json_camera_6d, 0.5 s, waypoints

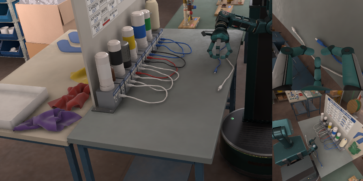R 421 -162 1755, -9 99 -5, 33 7 94, 21, tips 0 -19 136, 16 9 137, -16 9 136. Base. Camera 850, -12 -86 -50
{"arm": {"position": [0.421, -0.162, 1.755], "rotation": [-0.941, -0.067, 0.332, 0.327, 0.075, 0.942], "gripper": 0.021, "thumb": [0.000, -0.019, 0.136], "index": [0.016, 0.009, 0.137], "middle": [-0.016, 0.009, 0.136]}, "base": [0.000, 0.000, 0.000]}

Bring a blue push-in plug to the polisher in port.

{"arm": {"position": [0.405, -0.113, 1.753], "rotation": [-0.933, -0.079, 0.352, 0.347, 0.076, 0.935], "gripper": 0.021, "thumb": [0.000, -0.019, 0.136], "index": [0.016, 0.010, 0.137], "middle": [-0.016, 0.009, 0.136]}, "base": [0.000, 0.000, 0.000]}
